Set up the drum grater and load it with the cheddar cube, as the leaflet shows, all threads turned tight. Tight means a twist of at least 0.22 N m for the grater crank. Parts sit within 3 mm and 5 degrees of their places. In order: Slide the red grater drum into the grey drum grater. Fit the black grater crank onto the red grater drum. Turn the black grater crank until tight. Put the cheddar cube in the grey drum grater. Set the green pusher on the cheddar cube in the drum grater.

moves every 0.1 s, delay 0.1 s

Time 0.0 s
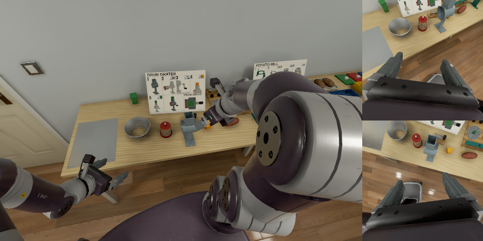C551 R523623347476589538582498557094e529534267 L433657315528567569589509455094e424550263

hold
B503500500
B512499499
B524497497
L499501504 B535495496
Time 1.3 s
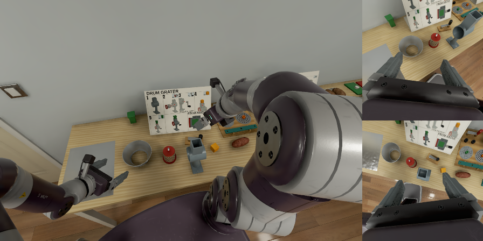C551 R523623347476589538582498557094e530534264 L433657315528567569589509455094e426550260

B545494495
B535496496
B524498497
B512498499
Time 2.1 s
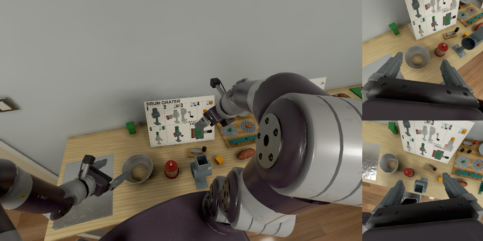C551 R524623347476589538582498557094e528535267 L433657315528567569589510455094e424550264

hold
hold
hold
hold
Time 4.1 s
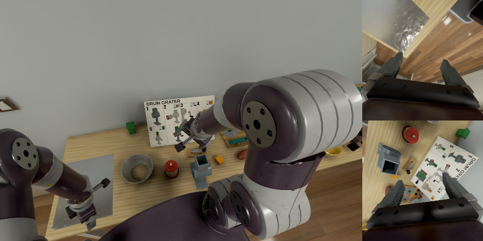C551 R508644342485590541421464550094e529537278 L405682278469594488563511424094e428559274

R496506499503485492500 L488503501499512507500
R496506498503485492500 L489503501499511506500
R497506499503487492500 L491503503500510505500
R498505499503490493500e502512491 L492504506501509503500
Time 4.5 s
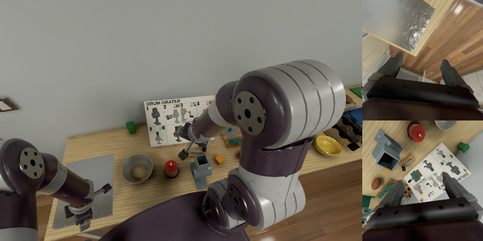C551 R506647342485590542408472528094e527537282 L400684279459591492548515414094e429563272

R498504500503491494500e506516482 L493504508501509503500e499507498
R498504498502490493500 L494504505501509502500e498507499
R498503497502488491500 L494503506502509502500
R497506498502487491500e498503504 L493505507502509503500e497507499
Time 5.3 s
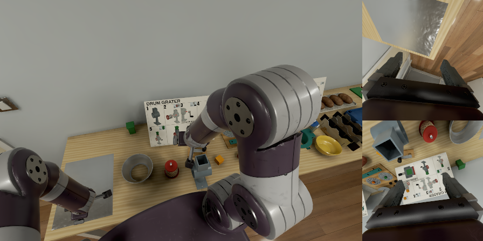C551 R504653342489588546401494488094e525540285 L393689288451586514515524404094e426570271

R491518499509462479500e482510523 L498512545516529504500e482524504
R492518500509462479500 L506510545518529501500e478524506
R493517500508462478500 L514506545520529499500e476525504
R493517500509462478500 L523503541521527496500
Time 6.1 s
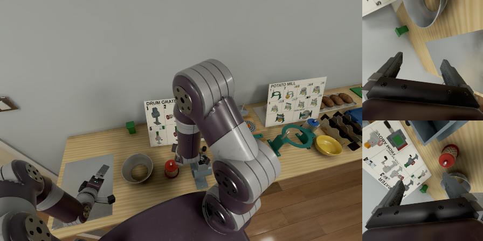C551 R496668342488582555483553417094e507550305 L406694322495558581454571446094e410589274

R492522493501463476500 L543489507519525483500
R492523492500463476500 L542487500517524481500
R492524491499463477500 L540485494516524480500
R493524492499462478500 L536484488514524479500
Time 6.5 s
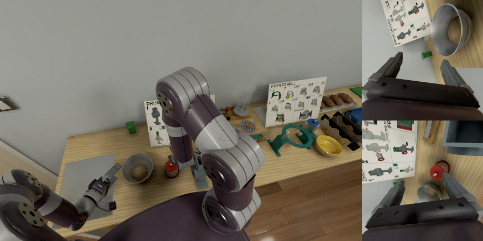C551 R492678340488586550547550427094e499559311 L424689324537532587462591483094e402601274

R493523493499462479500 L533483481512525479500
R493523493499461479500 L528482476510525479500
R494523493500461480500 L523482473508526479500
R495524494499460481500 L517483473506525479500
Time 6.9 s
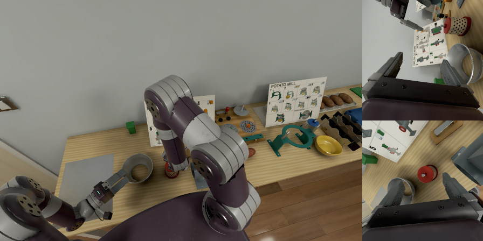C551 R489689337490590543591525468094e491567316 L438682316571502570490599507094e396612274

R495524496499461481500 L513484474505523481500
R495525500499471486500 L510486476504521484500
R497526503500484492500 L506488480502518486500
R499517503500493497500 L503492487501512491500
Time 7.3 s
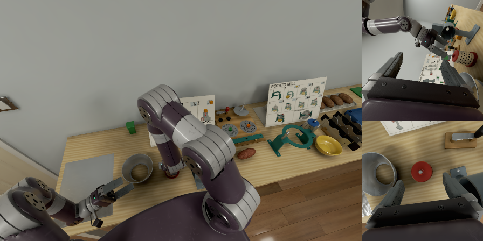C551 R486700336493593537599502514094e485577320 L443676305587478543520597511094e394620277

R500506501
hold
hold
hold
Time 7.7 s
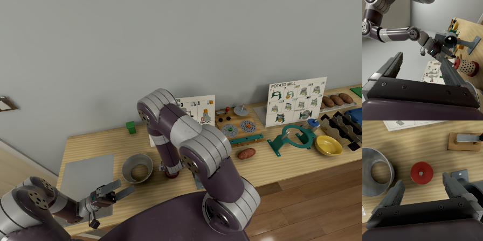C551 R486704337493593537598500518094e483581322 L443675303589473537526596510094e394623278

hold
R502499500
R502499499 L502499500
hold
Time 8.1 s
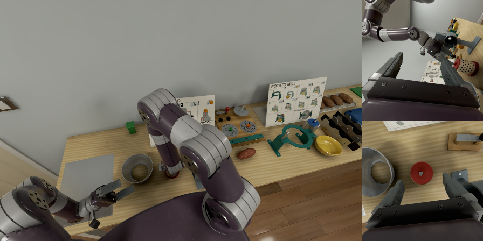C551 R486704337493593537598500518094e483581322 L443675303589473537526596510094e395623278

L502499499
hold
hold
R500509503
R498521507
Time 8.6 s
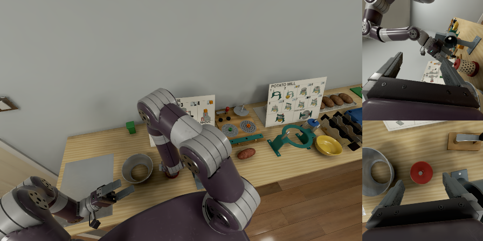C551 R486704337493593537598500518094e483581322 L443675303589473537526596510094e395623278

R497530510
R496534512
R497531511
R499524508
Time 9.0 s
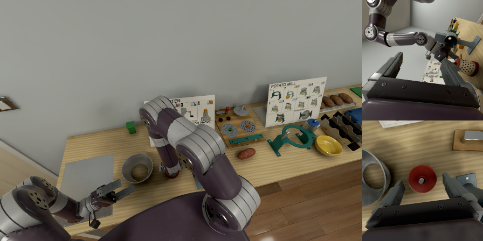C551 R484716341493593537598500518094e481593327 L443675303589473537525596510094e395623278

R500517506
R500512504
R500506502
hold
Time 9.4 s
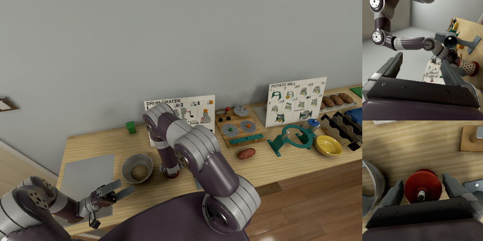C551 R484724344493593537598500518094e481602329 L443675303589473537525596510094e395623278

hold
hold
R501499499500500500460
R501499500500500500460
R501499500500500500460
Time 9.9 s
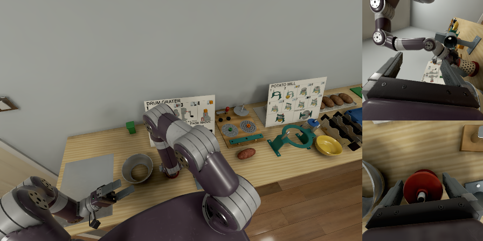C551 R484725344493593537598500518093e481602329 L443675303589473537526596510094e395623278

R501499500500500500490
R500492498500500501490
R499479497500500501490
R497469494498500506500
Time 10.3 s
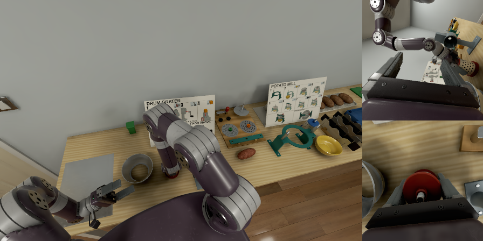C551 R484724344493593537598500518072e482601329 L443675303589473537526596510094e395623278

R493465489493501515500
R490465484490501522500
R488466481489501524500
R486467478489501524500
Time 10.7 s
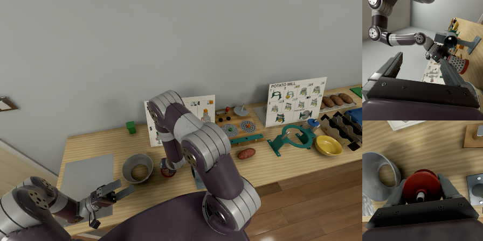C551 R480710340476592530597520516072e490588330 L443675303589472537526596510094e395623278

R485467477488501525500
R484466476488500525500
R485466476489500525500
R485465476489501525500
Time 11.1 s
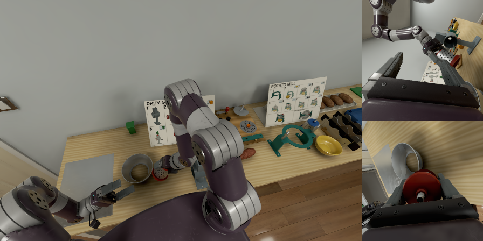C551 R474696331445582516584554509072e500580332 L443675303589473537526596510094e394623278

R485465476488501525500
R485465477488500525500
R486464477489500525500
R488467479490501523500
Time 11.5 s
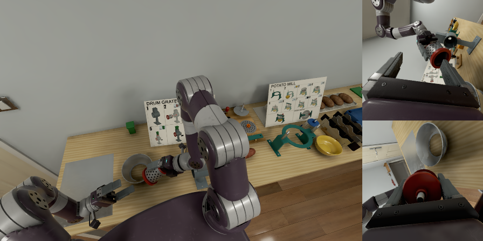C551 R467681322420560506560580497072e508580335 L443675303589473537526596510094e394623278

R491473482492501520500
R494481488494500514500e502514507
Re501507505
R500497498499500502500
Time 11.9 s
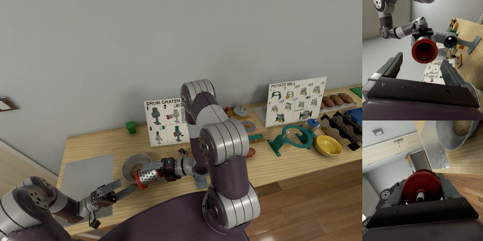C551 R463670315408538501538592487072e510585338 L443675303589473537525596510094e394623278

hold
hold
hold
L508497501
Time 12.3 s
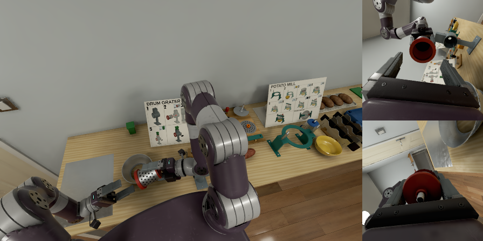C551 R463670314406535501534593486072e510586338 L443676303589473537525596510094e394624278

L515495504
L521493507
L524493508
L522493507500500501500
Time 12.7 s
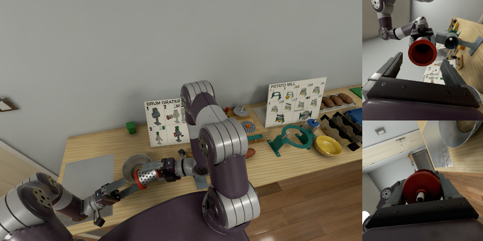C551 R463670314406535501535593486072e510586338 L447675305589473537525596510094e398622281

L518494505
L515495504
L513496504
L508497502
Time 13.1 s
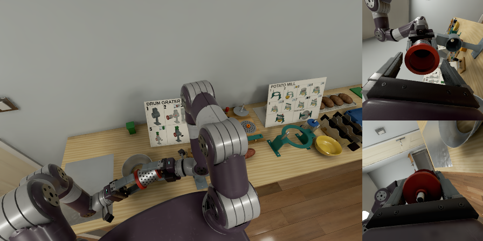C551 R463670314406535501534593486072e510586338 L456672308589473537525596510094e404619286

hold
L500499499
hold
hold
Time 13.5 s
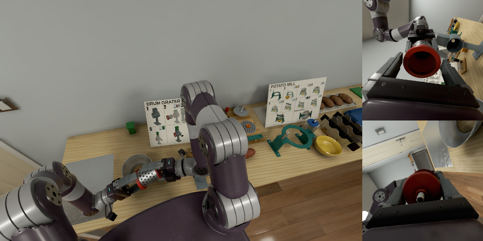C551 R463670314406535501534593486072e510586338 L458671309589473537525596510094e405619287

hold
hold
L501499498
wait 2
L500499499
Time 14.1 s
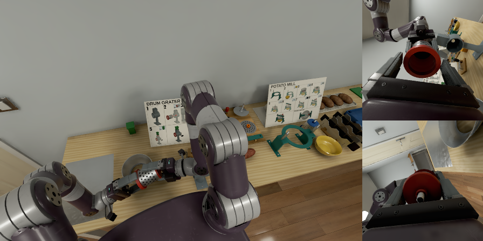C551 R463670314406535501534593486072e510586338 L458671308589473537525596510094e405618287

hold
L500499499500500500460
L501500499500500500460
L501500499500500500460
L501499499500500500490
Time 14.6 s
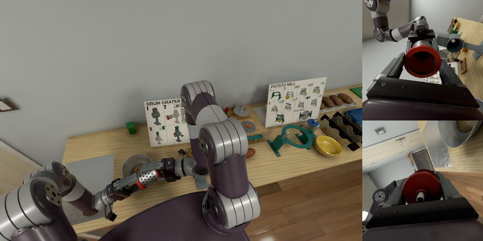C551 R463670314406535501535593486072e510586338 L458671308589473537525596510083e405618287

L501499499500500500490
L501500499500500500490
hold
hold
R500499499
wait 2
R500499499500500500522 L501499499
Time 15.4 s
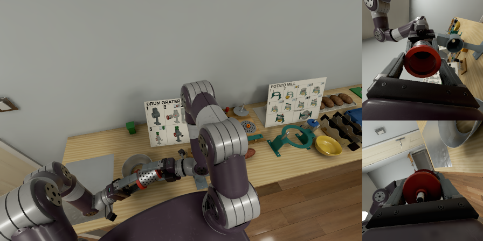C551 R463670314406535501535593486072e510586338 L458671308589473537525596510083e405619287

hold
hold
hold
R508497499
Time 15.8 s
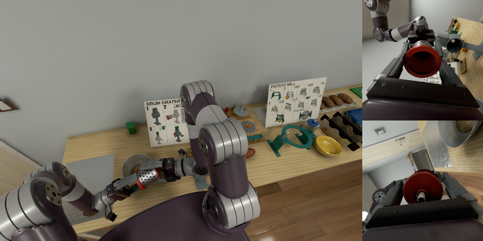C551 R463670314406535500535593486094e510586338 L458671308589473537525596510083e405619287

R520492500
R519495506504496498500
R505505517510489494500
R494516528516483491500 L501504500500501501500
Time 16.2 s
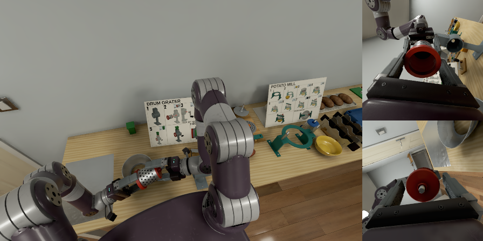C551 R468668315407536500536593489094e519583339 L458671308589473537525596510083e405619287

R493524535519480489500 L500513501500501502500
R504527536519479488500 L506522505499503504500
R522525535519479487500 L517530510497504508500
R537523533520479488500 L526533513497505510500
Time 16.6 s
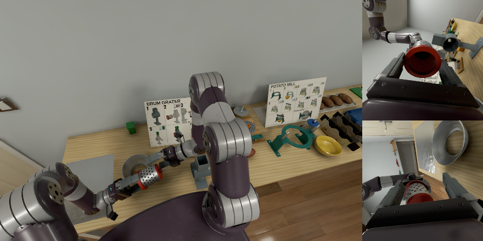C551 R467678329416552485548585523094e517579339 L460677310591476535522597509083e407622289

R544521531520479488500 L530534513497506511500
R544519530520479487500 L530533513497506511500
R543519529519480487500 L530531514497505510500
R543519529519479487500 L529524512497504508500
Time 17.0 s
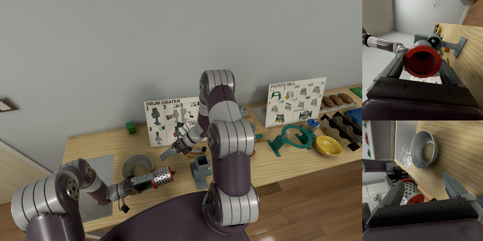C551 R484687343433571480548563561094e524578341 L471691315596491527508600503083e416628295

R543519529519479487500 L526515509498502506500
R543518529520479488500 L519507505
R543519529520479488500 L509502501500500501500
R542521529519479487500
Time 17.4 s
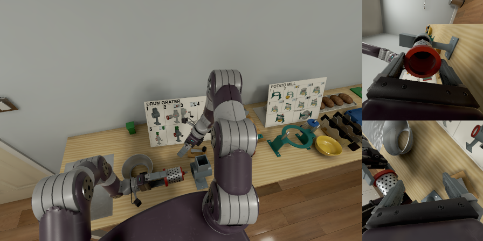C551 R503696357453587485533533588094e530579343 L482699320597500523500600500083e426631299

R539524529519479487500
R529528524516483489500
R515529514510490493500
R505523505504496497500
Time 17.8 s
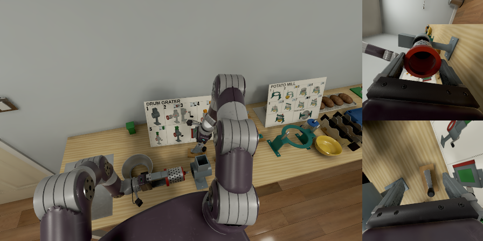C551 R519706370471596498509504600094e534586345 L482699320597500523500600500083e427631299

R500511499501499499500
R499502497
hold
hold
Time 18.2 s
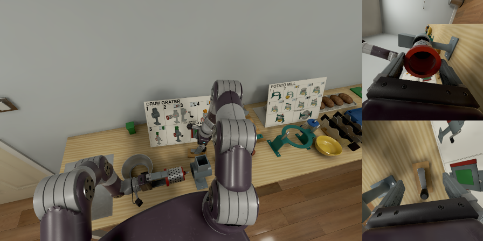C551 R520712372474597501505500600094e534591347 L482699320597500523500600500083e426631299

hold
hold
R498499498 L499499500
hold
hold
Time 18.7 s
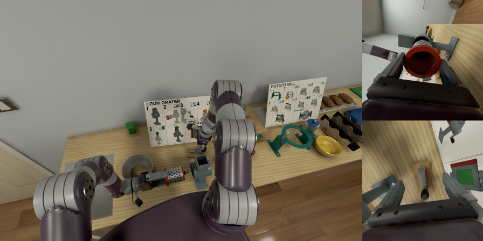C551 R520712372474597501505500600094e534591347 L482699320597500523500600500083e426631299

L499499498
hold
R499500498500500500460
R497507497500500500460
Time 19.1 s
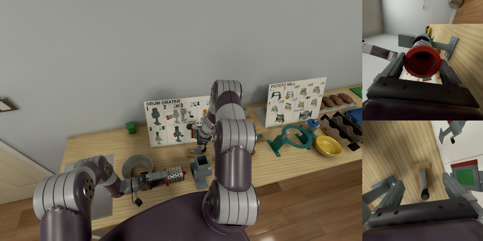C551 R520712372474597501505500600094e534591347 L482699320597500523500600500083e426631299

R495516497500500500474
R493525497
R492529497501501500500
R493526498
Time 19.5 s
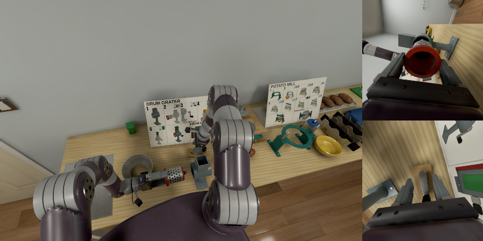C551 R518721371474597501505501600048e532597348 L482699320597500523500600500083e426631299

R494521499
R495516499
R497511499
R498505499
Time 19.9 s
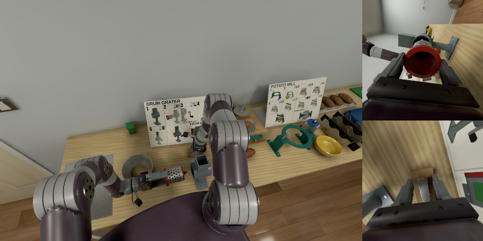C551 R515730371474597501506500600048e530607349 L482699320597500523500600500083e426631299

hold
R500499499
hold
hold
hold
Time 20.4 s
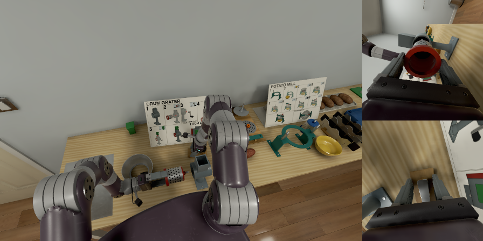C551 R515731371474597502506500600048e530609349 L482699320597500523500600500083e426631299

hold
R500498499
hold
R500499499
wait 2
R500499499500500500460
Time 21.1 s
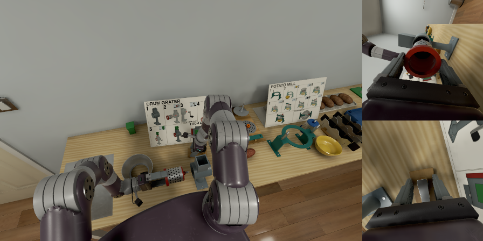C551 R515731371474597502506500600048e530609349 L482699320597500523500600500083e426631299

R499499499500500500460
R499499499500500500460
hold
R500497498 L503499499
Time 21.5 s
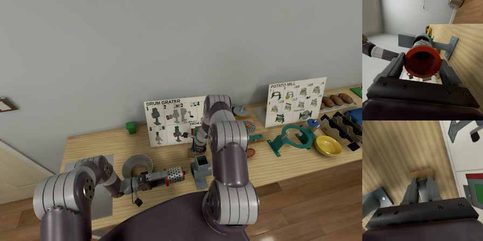C551 R515731371474596501506500600023e530609349 L482699320597500523500600500083e426631299

R500492498 L509498501
R500487499 L516498502
R500482498 L522498502500500501500
R501478498499501500500 L523498502
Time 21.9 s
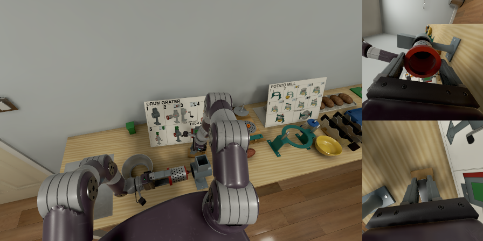C551 R515727371474596502506500600023e530606349 L487699321597500523500600500083e430630300

R503476497497503501500 L519498502
R505477497493506504500 L515498503
R509480496488510508500 L515498503
R513484494484513509500 L518499503
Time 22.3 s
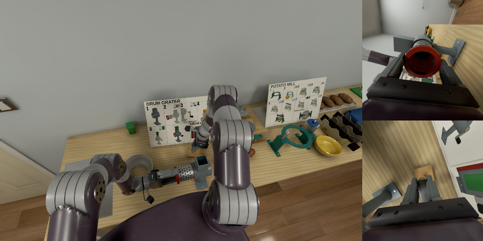C551 R517718371470595497513507599023e532598349 L495698323597501523499600500083e438630302

R517486493483514510500 L522500504
R518488491482514510500 L523499504
R517489489482514510500 L521499503
R516490487483514510500 L517499502
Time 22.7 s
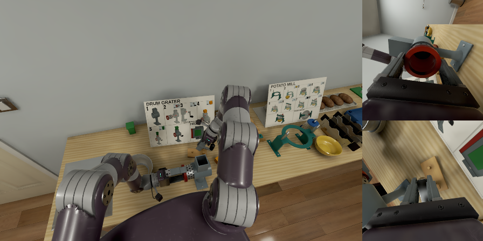C551 R524712367454586481529535589023e543599349 L505698325597501523499600500083e445630302

R514490485483514510500 L513499502
R514490484483514509500 L511499501
R514491483483514509500 L511499501
R513492482483514510500 L509499501
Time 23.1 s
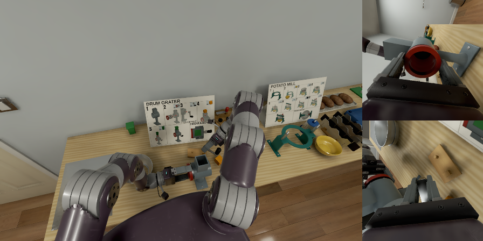C551 R531708361437573472540561569023e555604347 L511698326597501523499600500083e451630302

R513492482483514510500
R513492483483514510500 L503500500
R513492482483514510500
R513492482483514510500
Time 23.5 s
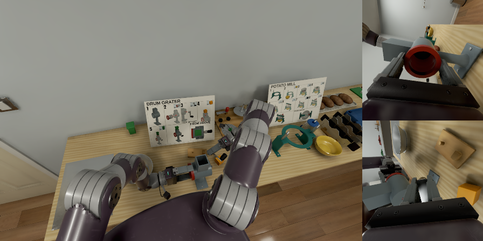C551 R537705354421554471541581542023e567612344 L512698327597499523501600500083e453631302

R513492483483514510500
R512492483483514510500
R512493483483514510500
R512493483483514510500
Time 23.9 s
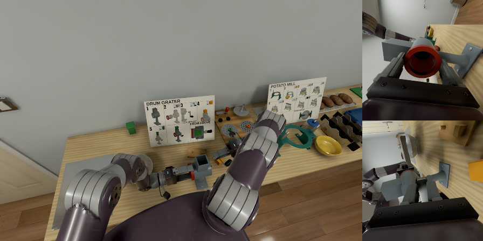C551 R543702347409535479533594511023e577619337 L512698327597499523501600500083e453631302

R512492483483514510500
R512492483483514510500
R511493482483514510500
R506493482485512508500
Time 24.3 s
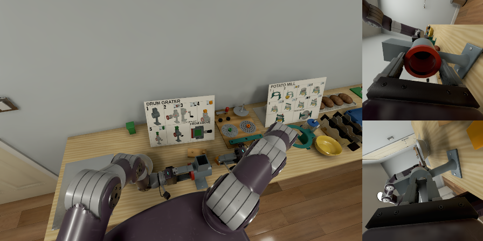C551 R548699340402517493518596481023e586625328 L512698327597499523501600500083e453631302

R498495483490508506500
R493496487495504503500
R495498493
R499499497
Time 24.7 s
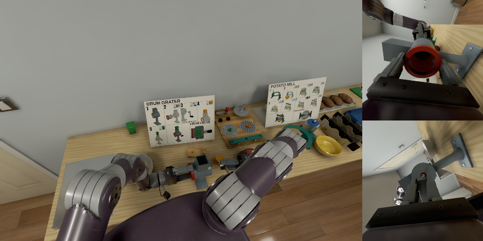C551 R547698335400509502508594467023e591627322 L512698327597499523501600500083e453631302

hold
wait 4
R501500499
hold
hold
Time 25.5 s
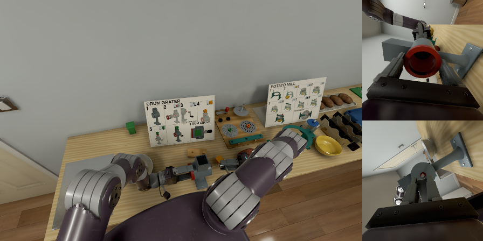C551 R547698334400509502508594467023e591626322 L512698327597499523501600500083e453631302

hold
R495499499
R491499499499500500500
R487500500
R485500500
